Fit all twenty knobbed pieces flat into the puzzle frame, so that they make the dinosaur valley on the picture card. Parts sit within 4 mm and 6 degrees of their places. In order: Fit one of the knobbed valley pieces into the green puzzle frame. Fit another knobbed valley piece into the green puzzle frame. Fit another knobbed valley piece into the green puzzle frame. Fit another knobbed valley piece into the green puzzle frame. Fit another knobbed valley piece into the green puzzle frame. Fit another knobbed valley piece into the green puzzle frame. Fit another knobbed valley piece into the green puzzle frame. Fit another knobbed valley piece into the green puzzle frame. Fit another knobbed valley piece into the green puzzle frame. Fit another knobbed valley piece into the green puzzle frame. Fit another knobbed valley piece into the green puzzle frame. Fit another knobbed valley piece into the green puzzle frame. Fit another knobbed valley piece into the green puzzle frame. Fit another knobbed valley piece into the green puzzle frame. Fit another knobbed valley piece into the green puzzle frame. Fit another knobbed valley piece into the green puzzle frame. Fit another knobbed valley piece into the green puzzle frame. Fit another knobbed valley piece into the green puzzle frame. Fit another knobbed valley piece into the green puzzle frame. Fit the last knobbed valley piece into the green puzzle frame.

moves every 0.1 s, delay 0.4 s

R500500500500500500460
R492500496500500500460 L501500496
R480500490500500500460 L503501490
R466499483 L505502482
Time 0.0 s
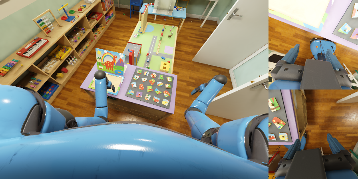C562 R645686333500600500599500490094e591637276 L443686342500600500599500490094e448651266

R453499475 L506501475
R445500472500500500460 L507502472
R444500471500500501462 L508505471
R444501472 L508507471
R444502472 L508509472
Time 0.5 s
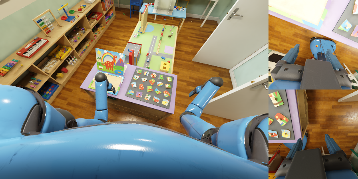C562 R634686328500600500599500490073e584642270 L444687336500600500599500489094e448651261

R444502472 L508511472
R444501472 L508512472
R444500472 L508513472
R444500472 L508515471
R444501472 L508517471
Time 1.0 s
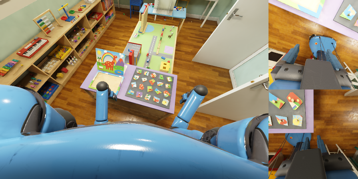C562 R603686312500600500599500490028e563651250 L449690321500600500599500490094e449652245

R444501472 L508518472
R444500472 L508520472
R444500472 L508522472
R447501473 L508522473
R451501475 L507522475
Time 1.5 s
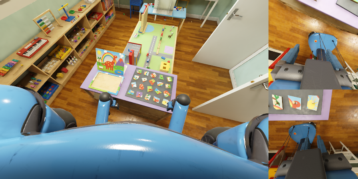C562 R572686296501600500599499490028e552650225 L453699305500600500599500490094e448648227

R454500478 L507521477
R459500481 L506519480
R468501485 L504516485
R483501492 L502508493
L501502498
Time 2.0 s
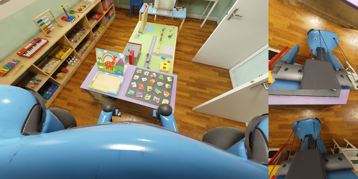C562 R544686282501600500599499490028e565645207 L458711290500600500599500490094e442643214

hold
R499500500
L500499500
hold
R500500500
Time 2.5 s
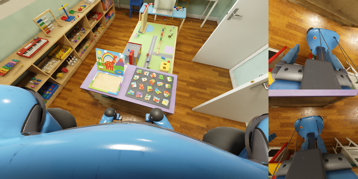C562 R533686276500600500599500490028e576645211 L459717285500600500599500490094e437641210

B502501505
B507504518
B512507533
B517510547
B522513558
B524515564
B525516568
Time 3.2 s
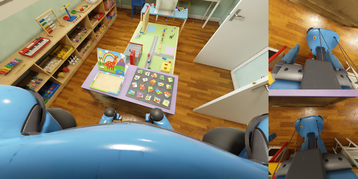C562 R532686277499600500599501490028e576645212 L459716285500600500599500490094e436641211

B524515567
B522514562
B519512553
B515509541
B509505526
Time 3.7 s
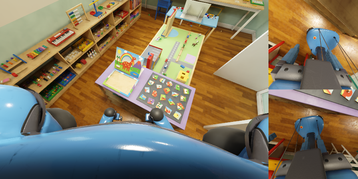C563 R532686276500600500599500490028e576645210 L459717284500600500599500490094e437641209

B503502511
hold
hold
hold
hold
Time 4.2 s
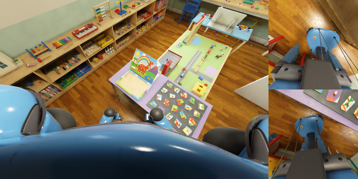C563 R533686276500600500599500490028e577645210 L460717284500600500599500490094e438641209

hold
hold
hold
hold
hold
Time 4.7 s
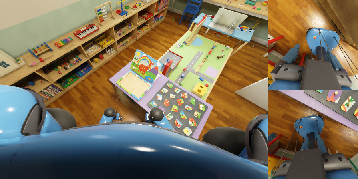C562 R532686276500600500599500490028e576645212 L459716285500600500599500490094e437641210

R500503500e500504500 L500503500e500504500
R500510501e500510500 L500510500e500510500
R500517501e500517500 L500517501e500517500
R500522500e501520500 L500522500e500520500
R500526499e501520499 L500526500e500521501
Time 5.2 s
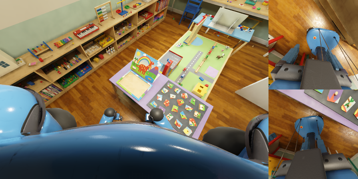C562 R532686276500600500599500490028e576645211 L459716285500600500599500490094e437641210

R500523499e501520499 L500523499e500520501
R500519500e500520500 L500519500e500520500
R500519500e500520500 L500519500e500520500
R500520500e500520500 L500520500e500520500
R500520500e500520500 L500520500e500520500
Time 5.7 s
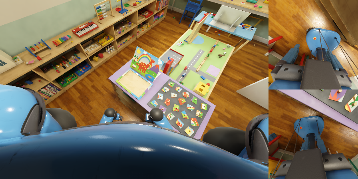C562 R533688276500600500599500490028e576645211 L459718285500600500599500490094e437641210

R500519500e500520500 L500519500e500520500
R500519500e500520500 L500519500e500520500
R500519500e500520500 L500519500e500520500
R500518500e500520500 L500518500e500520499
R500514500e499521501 L500514500e500519499
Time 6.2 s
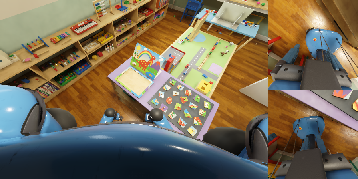C562 R533688276500600500599500490028e576644211 L459718285500600500599500490094e437641210

R500507500e499513501 L500507500e500512499
hold
hold
hold
hold
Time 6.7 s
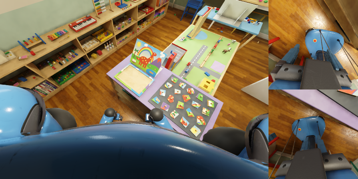C562 R533687276500600500599500490028e576645211 L459717285500600500599500490094e437641210

R502500505500496500500
R505501512500490500500
R510502523500482500500
R515502534500473500500
R518502542500467499500
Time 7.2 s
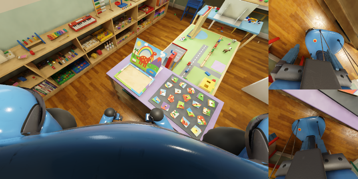C562 R533686276500600500600500491028e576645211 L459716285500600500599500490094e437641210

R520503547501463499500
R523503550501459499500
R524503553500457499500
R522502550500460499500
R518502541501467500500
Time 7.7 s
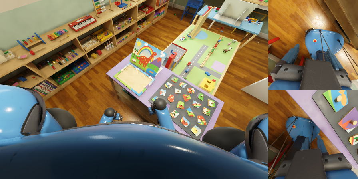C562 R540688294499600500593501537028e564649218 L459716285500600500599500490094e437641210

R513501529501476500500
R507500517501486499500
R503500508501493499500
hold
hold
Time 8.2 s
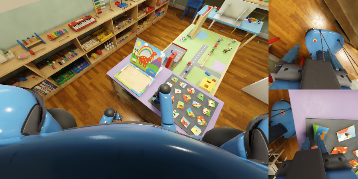C562 R551689318499600499546501589028e557652240 L459717285500600500599500490094e437641210

hold
R500508501
R499516502
R499515501
R500510500
R500505499
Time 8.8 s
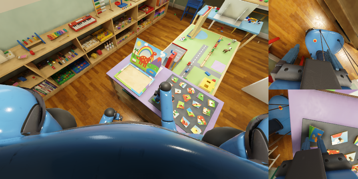C562 R553689322500600500537500593028e556652245 L459717285500600500599500490094e437641210

R500502499
hold
hold
R500500500500500500472
hold
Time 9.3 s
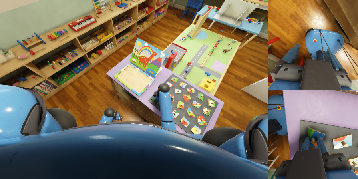C562 R552696322500600500538500593028e556652244 L459717285500600500599500490094e437641210

hold
hold
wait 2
R500498500
R500492500
R500485500500501500500
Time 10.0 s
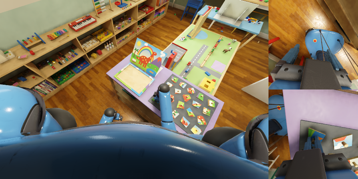C562 R552696322500600500538500593013e556652244 L459717285500600500599500490094e437641210

R498482502500504500500
R495483503499509500500
R490488507499519500500
R486494511500529500500
R482497513500538500500
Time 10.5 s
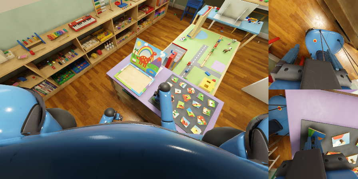C562 R552691322500600500539500592013e556652244 L459717285500600500599500490094e437641210

R478499516500545500500
R477500517500547500500
R477500517501548500500
R477500516501549501500
R477499516500549501500
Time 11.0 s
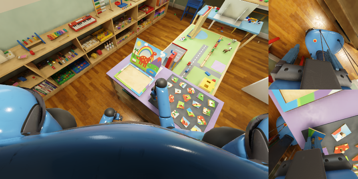C562 R545687328500600500580500560013e555651251 L459717285500600500599500490094e437641210

R477499516500548500500
R476500517500548500500
R476500517501549500500
R477499516501549500500
R477499516501548501500
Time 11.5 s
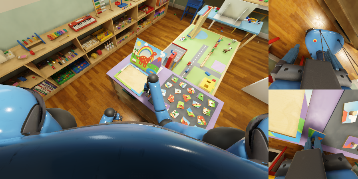C562 R532687337500600499596499471013e551649262 L459717285500600500599500490094e437641210

R478499516501547501500
R481500514500540500500
R485500511500531500500
R490499507500521500500
R494499504500513500500
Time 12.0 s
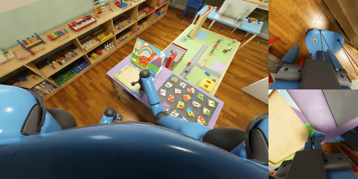C562 R519687346500600500534500406013e546646272 L459717285500600500599500490094e437641210

R497500501501507501500
R499499500501503501500
R500499500500501500500
hold
hold
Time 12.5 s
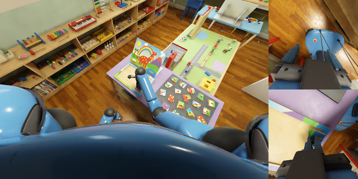C562 R512687351500600499489500401013e542642278 L459717285500600500599500490094e437641210

R500509500
R500518500500499500500
R500518500
R500514500
R500510499
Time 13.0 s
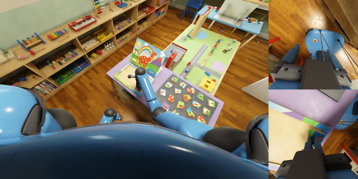C562 R512687351500600500488500401013e542642278 L459717285500600500599500490094e437641210

R500506498
R500503498
R500502499
R500501499
hold
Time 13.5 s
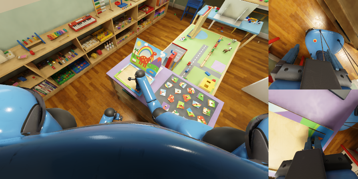C562 R512696351500600500488500401013e542643277 L459717285500600500599500490094e437641210

hold
R500500499500500500516
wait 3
R500500500
hold
R500495501
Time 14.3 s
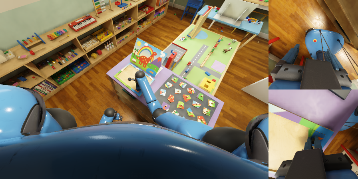C562 R512696350500600500488500401013e542643276 L459717285500600500599500490094e437641210

R500486500
R503482500500499500500
R508484499500497500500
R517490497500494500500
R528496496500490500500
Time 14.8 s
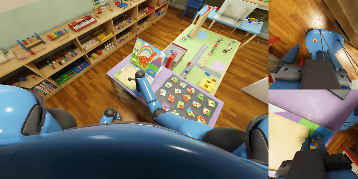C562 R512695350500600500488500401029e542643276 L459717285500600500599500490094e437641210

R540499495499485500500
R551500494499481500500
R557500493500480499500
R558500493500479499500
R557500493500479500500
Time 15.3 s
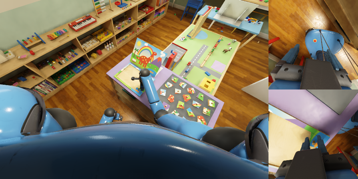C562 R522689349500600500501500400029e545644275 L459717285500600500599500490094e437641210

R557500493500479500500
R551500493500481499500
R541500495500485499500
R528500497500489499500
R517499498500493499500
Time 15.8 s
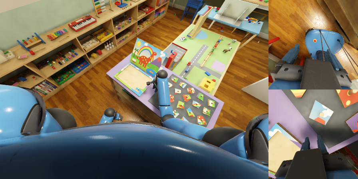C562 R553689345499600500540500408029e555648268 L459717285500600500599500490094e437641210

R508499499
hold
R500500500
hold
hold
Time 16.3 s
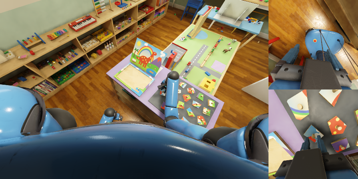C562 R571689343500600500559500419029e560648266 L459717285500600500599500490094e437641210

R499509500
R499517500
R500516500
R500510500
R500505500
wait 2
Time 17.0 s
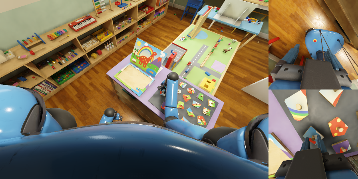C562 R571693343500600500559500419029e560648265 L459717285500600500599500490094e437641210

R500500500500500500472
hold
hold
R500499500
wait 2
R500498500
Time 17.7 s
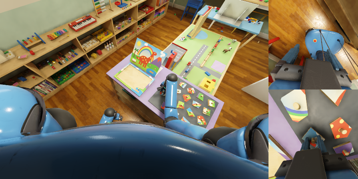C562 R571696343500600500559500419029e560648265 L459717285500600500599500490094e437641210

R500492500
R499485501500499500500
R496482504500496500500
R492483509500492500500
R485488518500485500500
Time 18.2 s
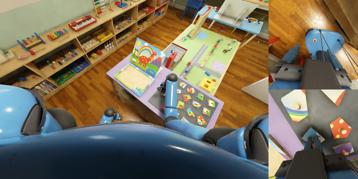C562 R571695343500600500559500419013e560648265 L459717285500600500599500490094e437641210

R477494527499477500500
R468497537499469500500
R463499543500463501500
R461500546501461501500
R461499544501462500500
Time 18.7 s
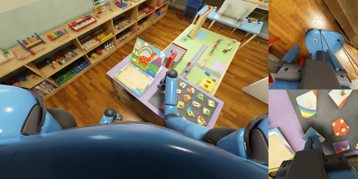C562 R567687348500600500570500428013e559647270 L459717285500600500599500490094e437641210

R467499537501467500500
R475499529501474501500
R484499520501483501500
R490499512501490500500
R495500506500495500500
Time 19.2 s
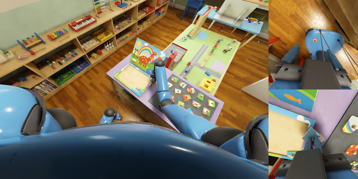C562 R547687371501600499599499489013e553636292 L459717285500600500599500490094e437641210

R498500502500498500500
hold
hold
hold
R501509500
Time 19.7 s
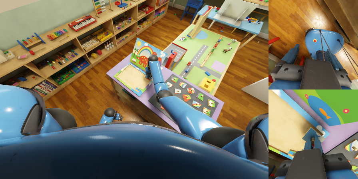C562 R538687381500600500598500519013e548628302 L459717285500600500599500490094e437641210

R501518500
R501518500
R501514500
R501510500
R501506500
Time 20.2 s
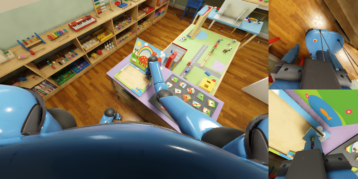C562 R538690381500600500598500520013e548627302 L459717285500600500599500490094e437641210

R502503500
R502502500
hold
hold
R500500500500500500516
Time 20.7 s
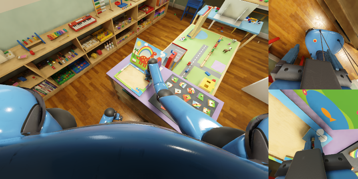C562 R538696381500600500598500520013e548627302 L459717285500600500599500490094e437641210

hold
hold
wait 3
R500498500
R500491500
R501484499
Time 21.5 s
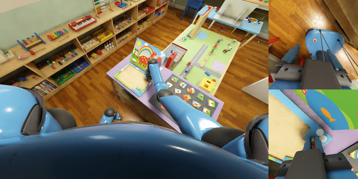C562 R539696381500600500598500520024e549627303 L459717285500600500599500490094e437641210

R504483496500499500500
R509487491500498500500
R517493482500497500500
R526498473500495500500
R535500464500492500500
